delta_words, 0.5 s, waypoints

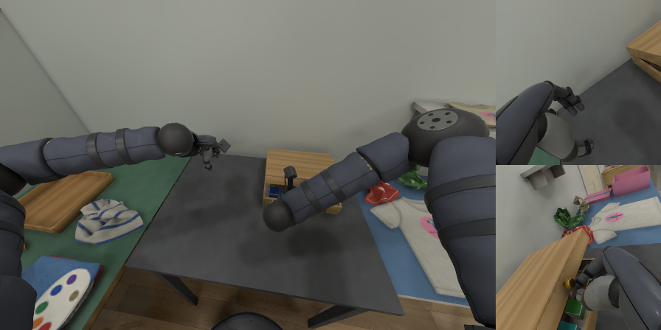R 200 439 367, 13 53 84, 99 0 -15, 0, tips 15 43 124, 16 53 126, 6 44 71, -10 40 62, -21 39 57. L -124 378 443, 3 98 17, -14 17 -97, 45, tips 15 -17 124, 24 -76 125, 6 -77 126, -10 -40 66, -21 -39 60. Base. Head 5 42. Camera 1370, 0 67 74, 100 0 0

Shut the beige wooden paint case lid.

R left 1 down 28 near 5 tipaway 0t502513495i503485494m500500494r500501494l500501496 L away 1 open 1t500500500i500501500m500500500r500500500l501500500 B500500500 E500500
